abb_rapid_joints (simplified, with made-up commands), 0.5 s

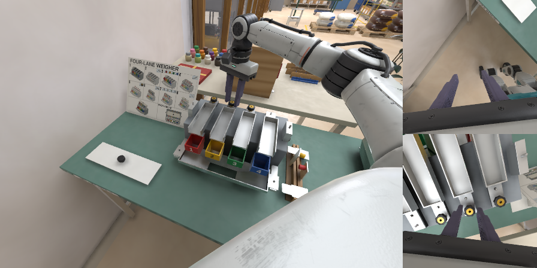R joints 89 48 -81 63 86 -97 -89, 566 -399 990, 0 0 -100, 97 25 0, 37. L joints 129 78 -103 125 111 -105 49, 320 335 1091, 0 0 -100, 1 -100 0, 61. Torso joints 390. Base. Head -27 46. Camera 141 -37 1359, 61 -32 -72, -46 -89 0
T_ROB_R: MoveAbsJ [89.0,47.8,-81.2,63.5,85.6,-97.0,-89.1], v10, fine, tool0;
T_ROB_R: g_MoveTo 36.9;
T_ROB_L: MoveAbsJ [129.0,78.1,-103.5,125.1,111.3,-105.4,49.4], v10, fine, tool0;
T_ROB_L: g_MoveTo 60.8;
Set_torso [389.8];
Set_base [0.0,0.0,0.0];
Set_head [-27.2,46.3];

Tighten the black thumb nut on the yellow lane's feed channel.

T_ROB_R: MoveAbsJ [89.1,47.8,-81.4,63.4,85.8,-96.8,-146.9], v10, fine, tool0;
